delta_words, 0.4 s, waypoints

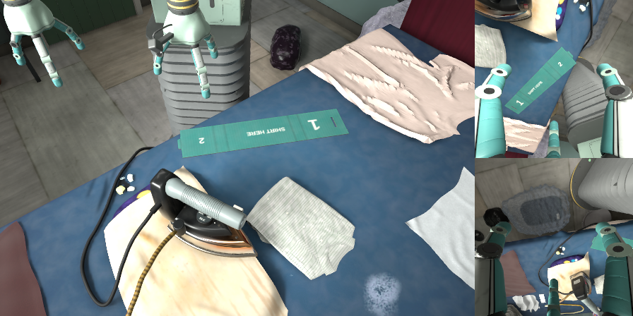R -444 488 661, 1 100 0, 100 -1 -8, 142, tips 0 -81 147, 69 40 147, -69 40 147. L -107 483 614, 0 100 -1, -100 0 8, 142, tips 0 81 147, 70 -40 147, -70 -40 147. Base. Camera 780, -1 80 60, 100 1 0

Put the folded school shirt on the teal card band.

R right 81 down 24 near 31 tipnear 3 cw 1 tipright 5 close 9t500508502i493496502m507496502 L right 52 down 21 near 58 tipnear 8 cw 2 tipleft 4 close 8t500495500i495503501m505503501
